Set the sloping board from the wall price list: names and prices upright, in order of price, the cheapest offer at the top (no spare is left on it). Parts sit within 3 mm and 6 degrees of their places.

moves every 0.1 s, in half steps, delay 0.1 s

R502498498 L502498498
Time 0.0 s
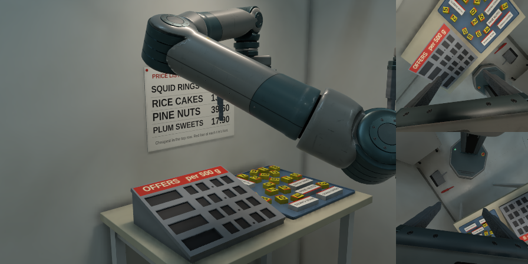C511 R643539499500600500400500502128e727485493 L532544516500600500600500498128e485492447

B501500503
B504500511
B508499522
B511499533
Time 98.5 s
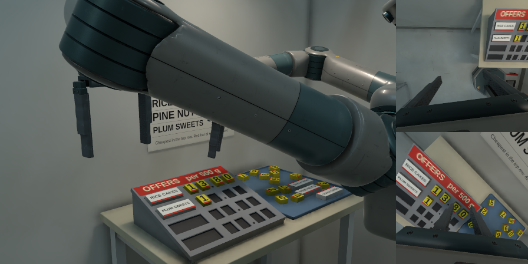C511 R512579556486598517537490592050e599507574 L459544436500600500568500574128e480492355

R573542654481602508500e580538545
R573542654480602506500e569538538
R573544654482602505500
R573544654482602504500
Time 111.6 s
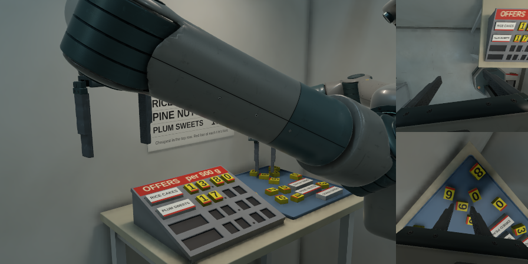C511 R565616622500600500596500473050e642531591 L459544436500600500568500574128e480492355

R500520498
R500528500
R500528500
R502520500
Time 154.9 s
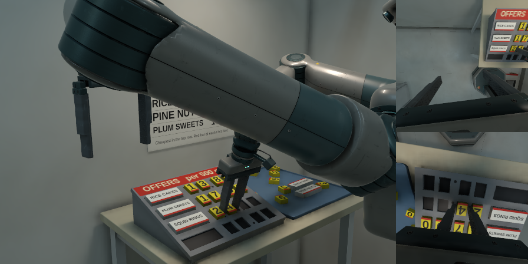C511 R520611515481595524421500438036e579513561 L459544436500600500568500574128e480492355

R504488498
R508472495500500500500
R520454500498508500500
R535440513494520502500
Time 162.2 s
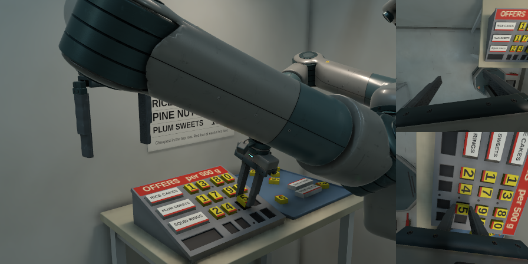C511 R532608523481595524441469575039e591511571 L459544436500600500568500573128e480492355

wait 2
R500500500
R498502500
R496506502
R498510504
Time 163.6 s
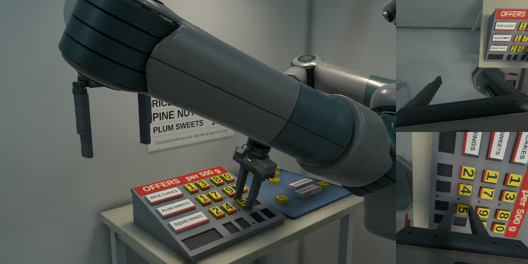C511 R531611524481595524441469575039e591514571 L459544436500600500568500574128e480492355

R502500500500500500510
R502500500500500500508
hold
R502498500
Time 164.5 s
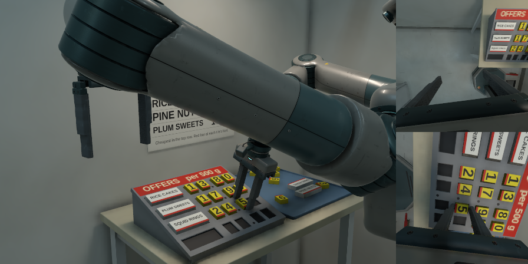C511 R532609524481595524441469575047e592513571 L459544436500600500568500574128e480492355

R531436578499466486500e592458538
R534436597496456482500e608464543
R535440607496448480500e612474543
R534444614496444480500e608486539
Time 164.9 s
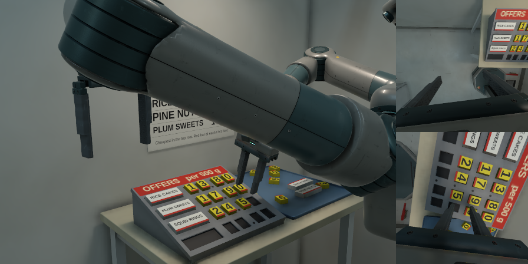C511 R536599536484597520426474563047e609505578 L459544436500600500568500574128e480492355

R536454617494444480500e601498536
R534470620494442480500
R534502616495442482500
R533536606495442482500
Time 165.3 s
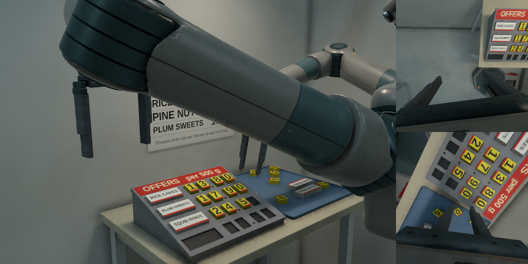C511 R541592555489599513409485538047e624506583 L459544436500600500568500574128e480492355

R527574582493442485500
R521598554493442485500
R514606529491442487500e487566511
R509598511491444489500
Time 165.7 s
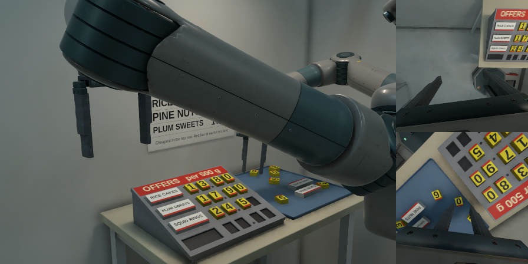C511 R545603567495600506400494508047e627516587 L459544436500600500568500574128e480492355

R506576503493450491500
R504554498493460493500
R504530498496474496500
hold
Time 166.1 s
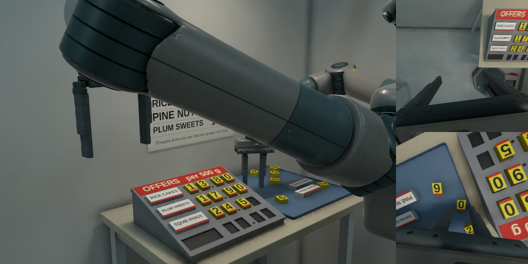C511 R545614568499600501401499484047e625521587 L459544436500600500568500574128e480492355

hold
R502500500
hold
hold
R502498500500500500493
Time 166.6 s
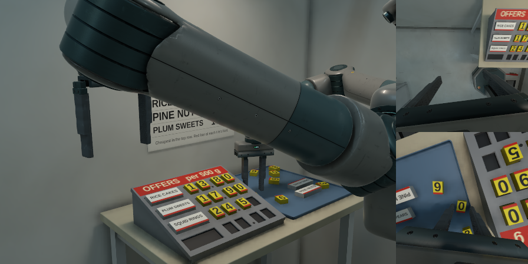C511 R546616568500600500402500479047e625523587 L459544436500600500568500574128e480492355

hold
hold
hold
R502502500
R504512500
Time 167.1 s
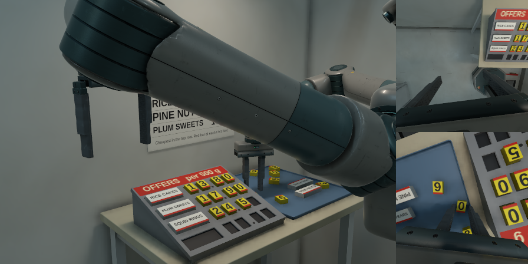C511 R546616568500600500402500479040e625523587 L459544436500600500568500574128e480492355

R506524499
R506530499
R506528499
R504518500
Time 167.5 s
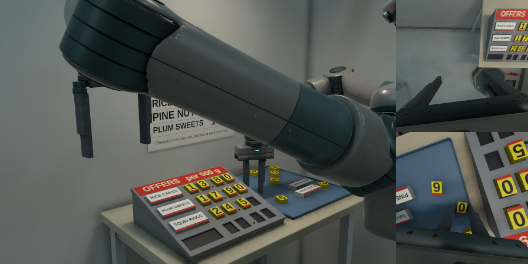C511 R546620568500600500402500479040e625525588 L459544436500600500568500574128e480492355

hold
hold
hold
R502500500500500500484
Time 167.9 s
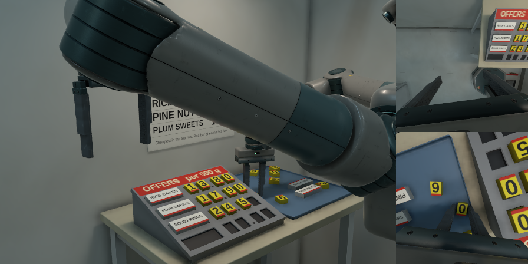C511 R546622568500600500402500479040e625526588 L459544436500600500568500574128e480492355

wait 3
R502498500500500500494
R502488500
R502472500
R502452498502512502500
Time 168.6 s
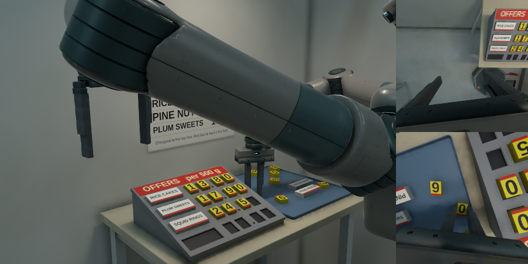C511 R546622568500600500402500479029e624526588 L459544436500600500568500574128e480492355

R502434498504532504500
R501422492504560506500e505450494
R501418486505586508500e505444492
R500420474505606512500e503444490
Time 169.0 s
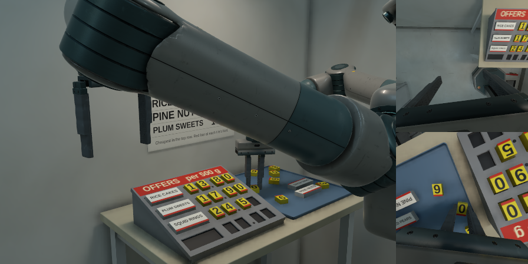C511 R546611567498600502400498498029e627518587 L459544436500600500568500574128e480492355

R499426462505616514500e499446488
R498438450503620516500e493450487
R499448440504620518500
R498462432502618518500
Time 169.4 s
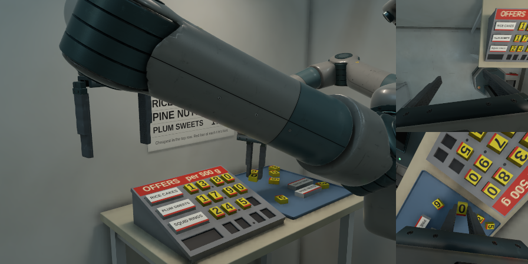C511 R545601561494600507417491555029e626510585 L459544436500600500568500574128e480492355

R500470428500618520500
R500480426498616522500e464470481
R500486424496614524500e460472479
R500494424496612524500
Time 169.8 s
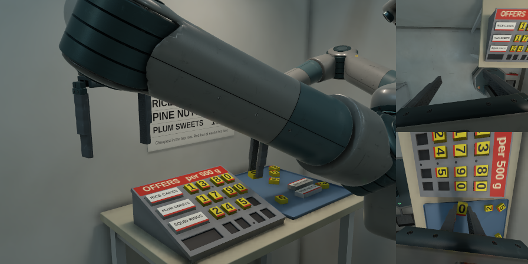C511 R545596550490599513467484593029e621505582 L459544436500600500568500574128e480492355

R498498424494610527500
R496504426492610529500
R496512428492608529500
R494522430491608531500e435552489
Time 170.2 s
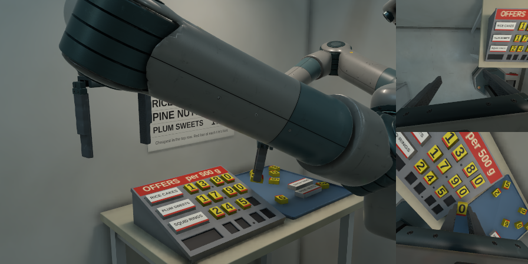C511 R544596539485597519527486595029e613503579 L459544436500600500568500574128e480492355

R491538447490598529500e440588499
R489554463492584527500e448604506
R489556483494560519500
R492548497
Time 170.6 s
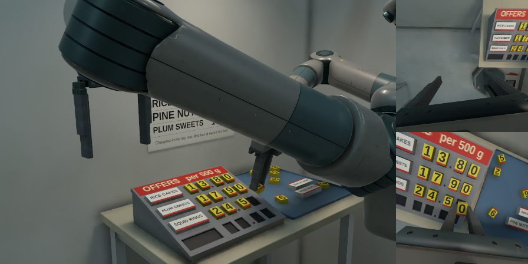C511 R542601531482596523568495573029e606513579 L459544436500600500568500574128e480492355

R496532502
hold
R500506500500502502500
hold
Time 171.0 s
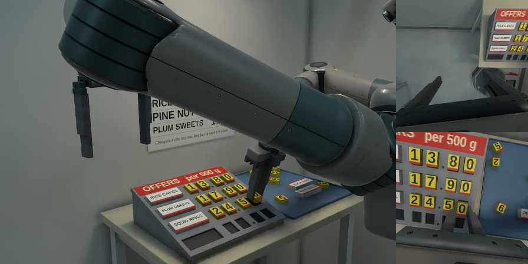C511 R541607530481595524578500562029e603520579 L459544436500600500568500574128e480492355

R502500500
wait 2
R502500502
R502502504502500502500
R501506506
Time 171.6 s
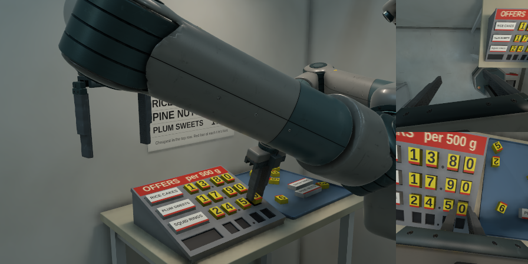C511 R541608530481595524578500562029e603521580 L459544436500600500568500574128e480492355

R501510506
R500512504
R500512504
R500510504
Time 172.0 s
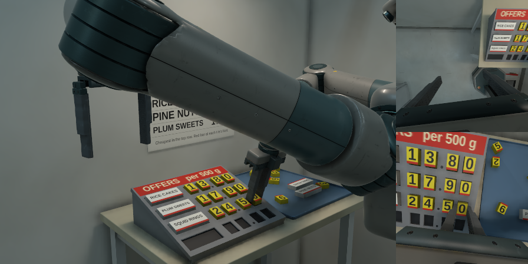C511 R541610531481595525578500562029e603522580 L459544436500600500568500574128e480492355

hold
hold
hold
R502500500500500500510
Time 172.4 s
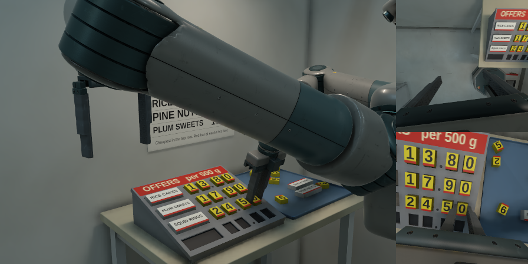C511 R541611532480595525578500562029e603523580 L459544436500600500568500574128e480492355

R502500500500500500507
hold
hold
R504492500
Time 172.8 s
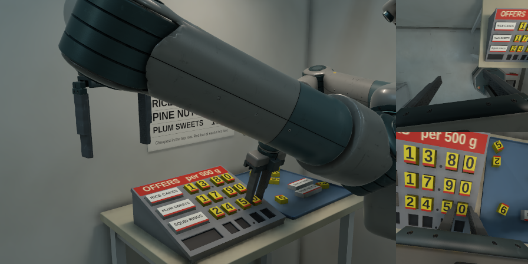C511 R540611532481595525578500562036e603523580 L459544436500600500568500574128e480492355

R508478495
R522464502500494498500
R544458518499482494500e551466516
R570462542501466488500e591464530
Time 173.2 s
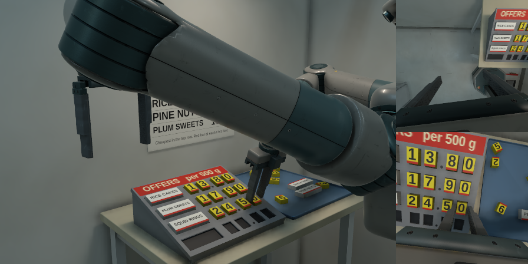C511 R543607532481595524577499564036e606520581 L459544436500600500568500574128e480492355

R594476566500446480500e630470541
R610490585502432476500
R616502595500424474500
R617510601500420474500
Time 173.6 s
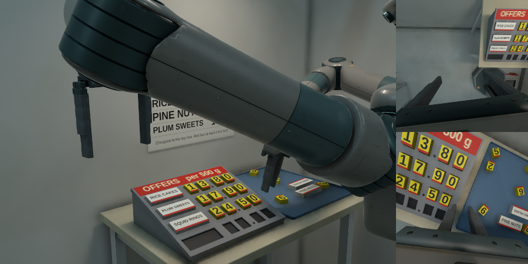C511 R558604544485597519552491585036e628517587 L459544436500600500568500573128e480492355

R617514603498420476500e676516521
R617516603498418478500e673518510
R617518603496418478500e667520500
R617520601494416480500e658530491
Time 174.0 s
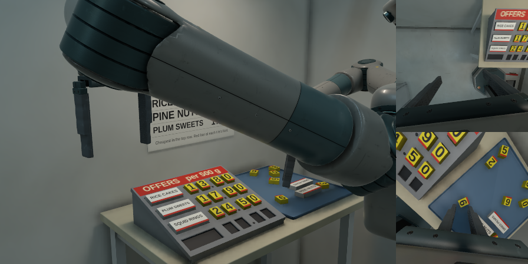C511 R576607560490599512510489599036e656519589 L459544436500600500568500574128e480492355

R613524599494416480500e643532486
R604528590493416483500e617532482
R589532577493416485500e585526483
R569534556493420487500
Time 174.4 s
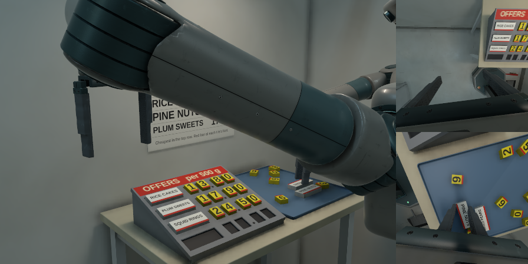C511 R592611574495600505465494593036e677524587 L459544436500600500568500574128e480492355

R543534535493432489500
R523528516495448492500
R510518505496468494500
hold
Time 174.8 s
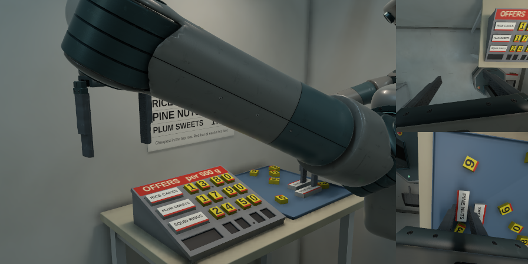C511 R597616579499600500439499579036e680526586 L459544436500600500568500574128e480492355

hold
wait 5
R502500498
hold
hold
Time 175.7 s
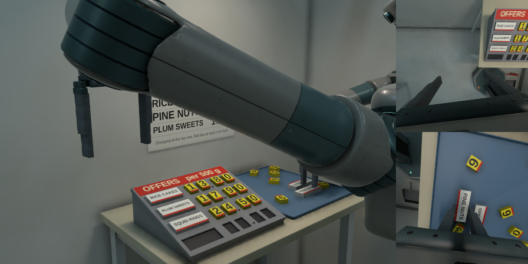C511 R598616579500600500435500576036e679527586 L459544436500600500568500574128e480492355

hold
R500498498502500500514
hold
hold
hold
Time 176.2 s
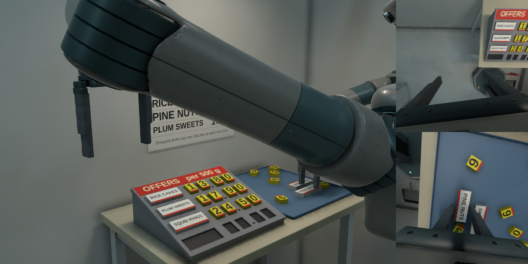C511 R597616578500600500435500576050e679527586 L459544436500600500568500574128e480492355

R502500500
R502508500500502500500
R500520500
R500528498
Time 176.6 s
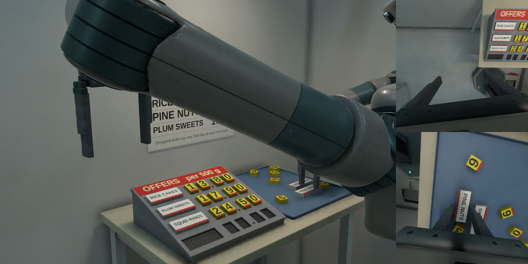C511 R598618579500600500436500577050e679527586 L459544436500600500568500574128e480492355

R500528498
R500520498
hold
hold
